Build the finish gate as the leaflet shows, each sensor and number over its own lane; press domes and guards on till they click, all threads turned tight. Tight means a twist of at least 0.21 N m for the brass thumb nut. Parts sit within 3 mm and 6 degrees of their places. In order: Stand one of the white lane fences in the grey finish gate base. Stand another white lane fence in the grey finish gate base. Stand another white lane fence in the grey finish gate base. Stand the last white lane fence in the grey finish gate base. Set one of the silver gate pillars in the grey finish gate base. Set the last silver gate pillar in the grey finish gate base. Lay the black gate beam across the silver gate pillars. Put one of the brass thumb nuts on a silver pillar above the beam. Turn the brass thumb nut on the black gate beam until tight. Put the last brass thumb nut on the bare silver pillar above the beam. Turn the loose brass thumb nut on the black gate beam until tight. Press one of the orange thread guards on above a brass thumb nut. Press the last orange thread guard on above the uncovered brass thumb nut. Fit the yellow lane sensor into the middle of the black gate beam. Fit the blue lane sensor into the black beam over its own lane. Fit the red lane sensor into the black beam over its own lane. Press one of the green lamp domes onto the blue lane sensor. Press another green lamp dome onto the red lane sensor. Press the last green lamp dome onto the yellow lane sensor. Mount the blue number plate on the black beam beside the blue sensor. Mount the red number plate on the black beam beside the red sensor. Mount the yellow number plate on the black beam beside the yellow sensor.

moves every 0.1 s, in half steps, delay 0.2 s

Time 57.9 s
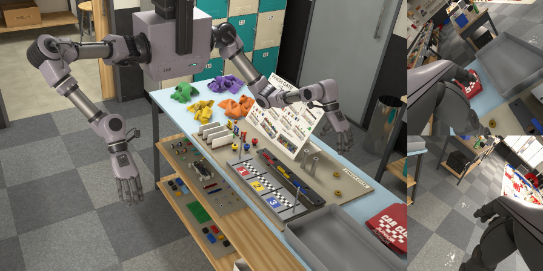C535 R443735502500600500547500412096t515488623i526605624m505606625r484606622l460602603e373639556 L634736575500600500452500588096t515512623i526395624m505394625r484394622l460398603e579726652

hold
R500494500 L500494500
R500482500e500482500 L500482500e500482500
R500464500e500464500 L500464500e500464500
R500450500e498454501 L500450500e502454499
R500450500e495456504 L500450500e502454499
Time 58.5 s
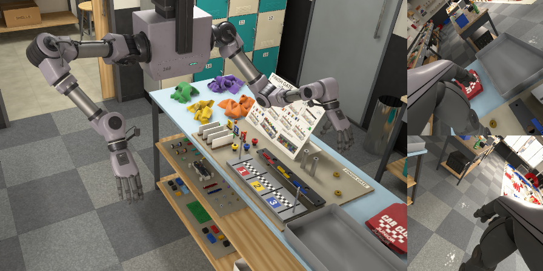C535 R443731502500600500547500412096t515488623i526605624m505606625r484606622l460602603e373635556 L634731575500600500452500588096t515512623i526395624m505394625r484394622l460398603e580722652

R500452500e497458503 L500454500e502456499
R500458500e500458500 L500458500e500458500
R500472500e506462495 L500470500e497462503
R500486500e508474493 Le497476503
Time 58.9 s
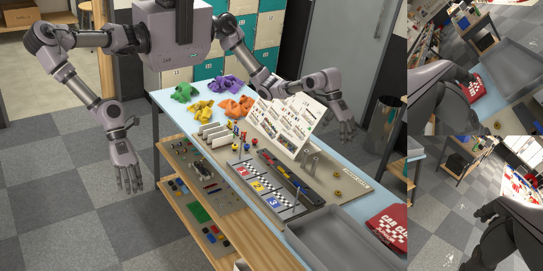C535 R443720502500600500547500412096t515488623i526605624m505606625r484606622l460602603e372626557 L634720575500600500452500588096t515512623i526395624m505394625r484394622l460398603e580713652

hold
hold
L500498500
hold
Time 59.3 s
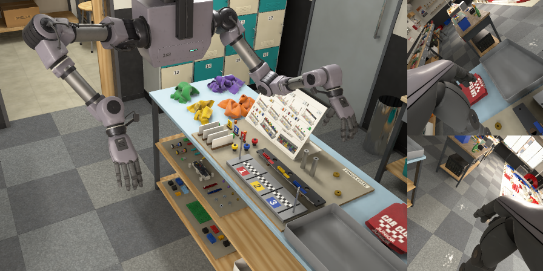C535 R443719502500600500547500412096t515488623i526605624m505606625r484606622l460602603e373622556 L634720575500600500452500588096t515512623i526395624m505394625r484394622l460398603e579710653

hold
R499498498
R492496494497502500500
R482492489494504500500
R473488484492506499500
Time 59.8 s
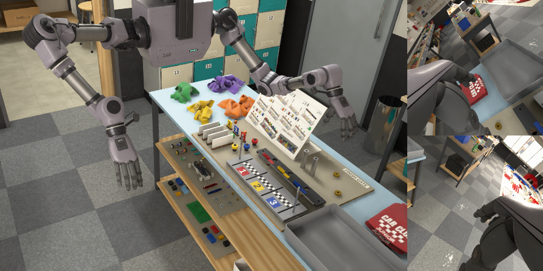C535 R443719502500600500547500412096t515488623i526605624m505606625r484606622l460602603e372623557 L634719575500600500452500588096t515512623i526395624m505394625r484394622l460398603e579710652

R466484479489508499500
R460484479487510500500
R456486480489512502500
R453490482490514501500
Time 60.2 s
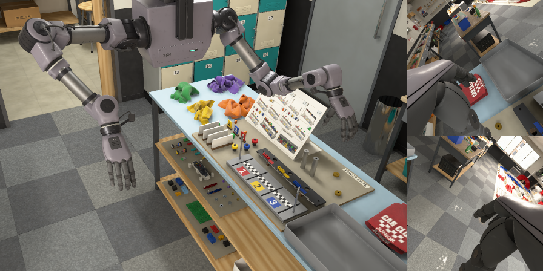C535 R436715497500600492542492409096t515488623i526605624m505606625r484606622l460602603e363631562 L634719575500600500452500588096t515512623i526395624m505394625r484394622l460398603e579710653

R451496486490514501500
R454502492493512501500
R461508497496512501500
R469514503500510500500
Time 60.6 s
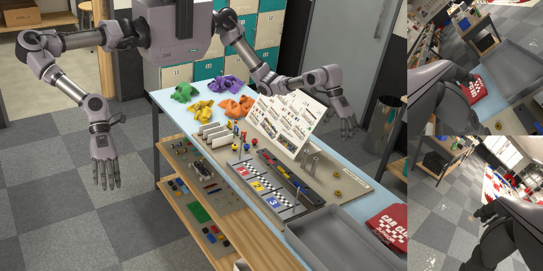C535 R426714494499599486533487406096t515488623i526605624m505606625r484606622l460602603e354648572 L634719575500600500452500588096t515512623i526395624m505394625r484394622l460398603e579710653

R481522508503508500500e499624545
R497528515506504498500e516616534
R510526518509500498500
R525526520512496495500
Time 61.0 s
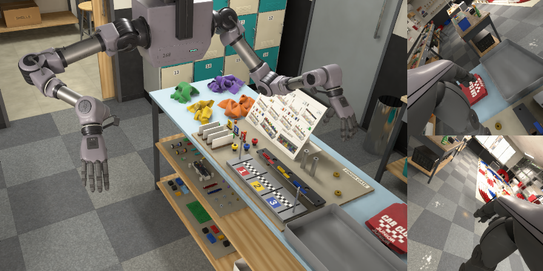C535 R422719495499599488527488404096t515488623i526605624m505606625r484606622l460602603e354673581 L634719575500600500452500588096t515512623i526395624m505394625r484394622l460398603e579710652

R538526523513490494500
R548520522513486494500
R555514521512484492500
R559510520511482491500
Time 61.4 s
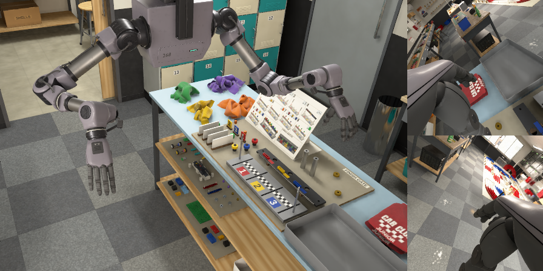C535 R428723500503600496532495405096t515488623i526605624m505606625r484606622l460602603e364694584 L634719575500600500452500588096t515512623i526395624m505394625r484394622l460398603e579710652

R553504518509482492500
R546502516508484493500
R535500513505488496500
R521498506503492497500
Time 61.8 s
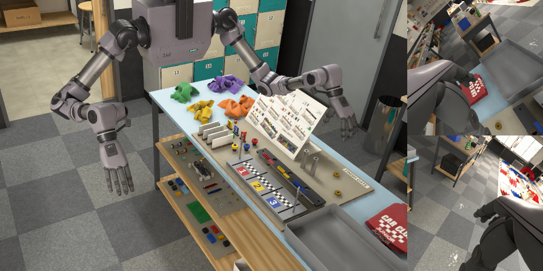C535 R441725505509599505545500411096t515488623i526605624m505606625r484606622l460602603e376706583 L634719575500600500452500588096t515512623i526395624m505394625r484394622l460398603e579710652

R510498502
R503500500
hold
R500500500
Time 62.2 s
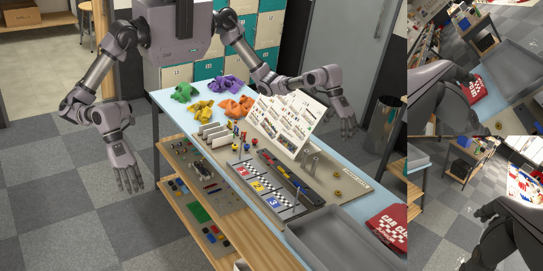C535 R444725506510599506548501412096t515488623i526605624m505606625r484606622l460602603e379709583 L634719575500600500452500588096t515512623i526395624m505394625r484394622l460398603e579710652

hold
hold
Lr501513501l501503502
Lr503539494l505524506
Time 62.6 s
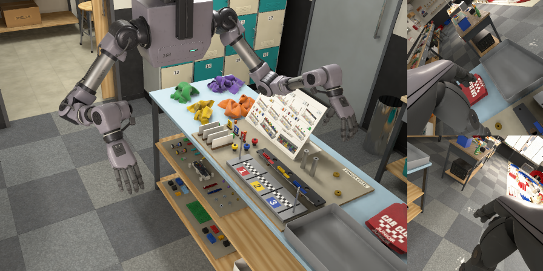C535 R444725506510599506548501412096t515488623i526605624m505606625r484606622l460602603e379709583 L634719575500600500452500588096t515512623i526395624m505394625r484394622l460398603e579710652

Lr505560468l511555493
Lr503550451l512559464
Lr501524454l507535452
hold
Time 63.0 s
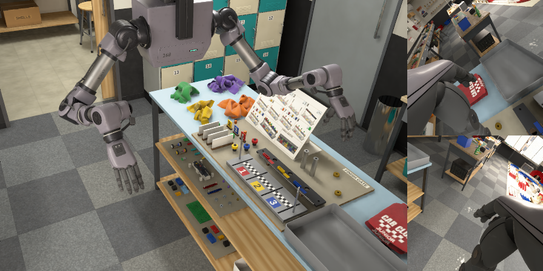C535 R444725506510599506548501412096t515488623i526605624m505606625r484606622l460602603e379709583 L634719575500600500452500588096t515512623i526395624m505394625r489456592l472454595e579710652

Lr500500491l500500489
Ll500499496
B499497505
B496491516
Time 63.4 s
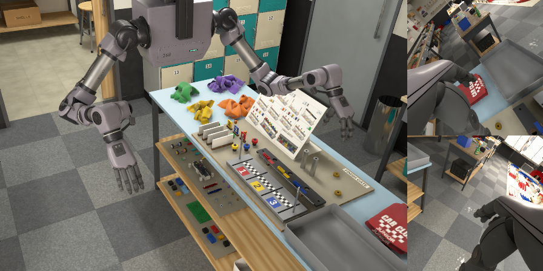C535 R444725506510599506548501412096t515488623i526605624m505606625r484606622l460602603e379709583 L634719575500600500452500588096t515512623i526395624m505394625r489460567l473463561e579710652

B493484531
B490476545
B487469557
B486465565
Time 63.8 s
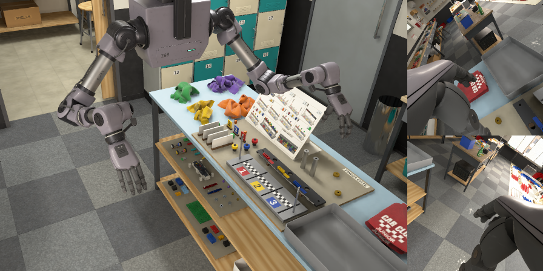C535 R450725503510599507555501417096t515488623i526605624m505606625r484606622l460602603e379709575 L634719588500600500445500584096t515512623i526395624m505394625r489460567l473462559e572710661

B485462571
B484460574
B484460573
B485462569
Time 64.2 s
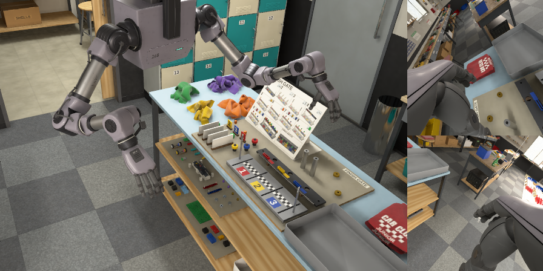C535 R462725500508599509569501428096t515488623i526605624m505606625r484606622l460602603e380709555 L628719616500600500431500573096t515512623i526395624m505394625r489460567l473462559e552710679

B488467560
B490473551
B491479540
B494487525
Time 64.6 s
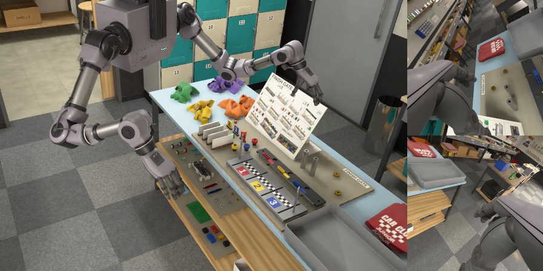C535 R476725498506599510582501443096t515488623i526605624m505606625r484606622l460602603e385709538 L616719645500600500418500558096t515512623i526395624m505394625r489460567l473462559e531710691

B498495510
hold
hold
hold
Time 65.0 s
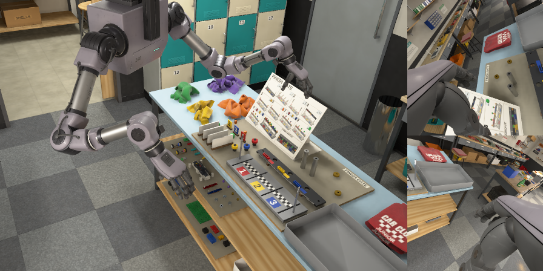C535 R481725499506599511585501448096t515488623i526605624m505606625r484606622l460602603e387709533 L612719654500600500415500553096t515512623i526395624m505394625r489460567l473462559e525710694

hold
hold
L474518512500504500500t500497501i500503501m500503500
L447538524500510500500t500493501i499507501m500507500
L425554538500512500500t500491501i499509501m500510500
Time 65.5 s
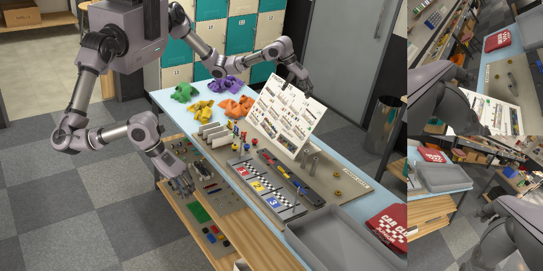C535 R481725499506599511585501448096t515488623i526605624m505606625r484606622l460602603e386709533 L611720654500600500415500553096t515512623i526395624m505394625r489460567l473462559e524711696

L419558541500514500500t500490500i499510500m500511500
L412560542498516501500t500490500i499509500m500511500
L410562543498516501500t500489500i499510500m500511500
L410562543498516501500t500489500i499510500m500511500
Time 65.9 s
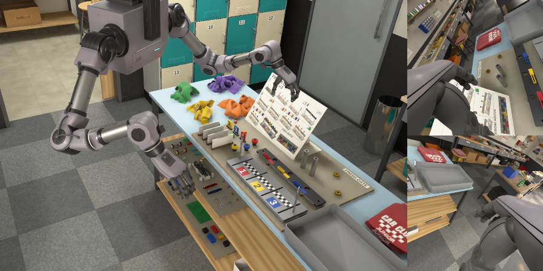C535 R481725499506599511585501448096t515488623i526605624m505606625r484606622l460602603e386708533 L595731662501600501420500561080t515501624i525407626m505406625r489460567l473462559e510713719

L409564541498516501500t500489500i499510500m500510500
L410562543498516501500t500489500i499510500m500510500
L410562543498516501500t500490500i499511500m500511500
L412562542498514501500t500490500i499511500m500511500
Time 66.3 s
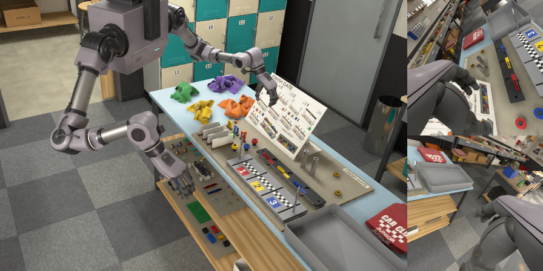C535 R481725499506599511585501448096t515488623i526605624m505606625r484606622l460602603e386708533 L573746672501600501429500571050t515486624i523421626m505421625r489460567l473462559e496701744

L412562542498514501500t500491500i499511500m500511500
L412562542498516501500t500490500i499507500m500505500
L412562544500516500500t500495500i499506500m500505500
L410562543500516500500t500497500m500504500
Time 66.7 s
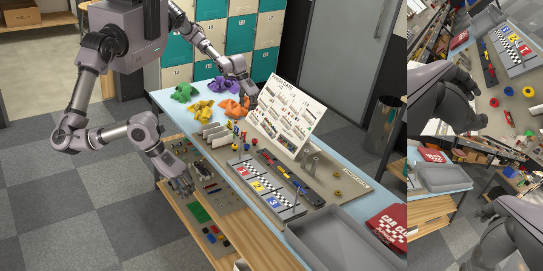C535 R481725499506599511585501448096t515488623i526605624m505606625r484606622l460602603e386708533 L554759680500600500438500578025t515474624i522434626m505434625r489460567l473462559e488686758

L410564543500516503500t500498499i500504499m500502499r500500499
L412562542500514503500t501487496i499507497m500506497r500500498l500500498
L416560540500514500500t500498500i500500499m500501500r500499500l500501500
L434556533500512500500t500497500i500501500m500502500r500499500
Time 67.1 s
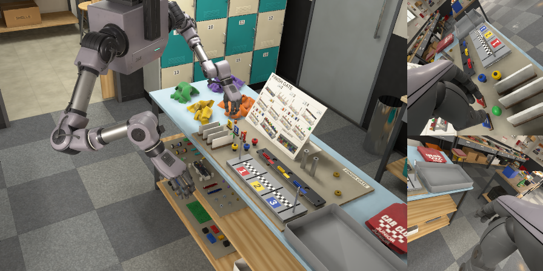C535 R481725499506599511585501448096t515488623i526605624m505606625r484606622l460602603e386709533 L537771688500600500446500584017t515470624i522439625m505437625r489460566l473462559e475683761

L454548521500508500500t501491497i500504499m500505498r500499498l500500498
L477530510t500503501i500498501m500499501r500501500l500500501
Lr500501501
Ll500500502
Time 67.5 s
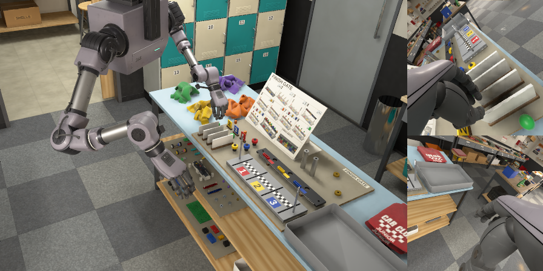C535 R481725499506599511585501448096t515488623i526605624m505606625r484606622l460602603e386709533 L524782694501600500452501588003t516461622i521443624m505442623r489459565l473463558e464687760

hold
L500502500m500499500
L503518503500500503500
L504534502
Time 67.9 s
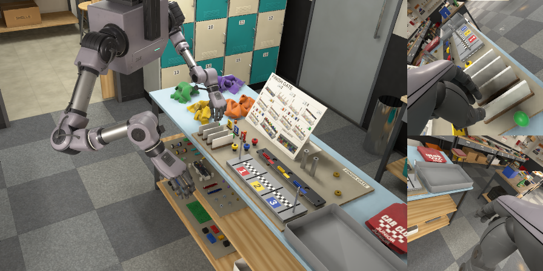C535 R481725499506599511585501448096t515488623i526605624m505606625r484606622l460602603e386709533 L524783694501600500452500588016t515469624i522438625m505438625r489460566l473463560e464687760

L503540500
L500536500
L500522500
hold
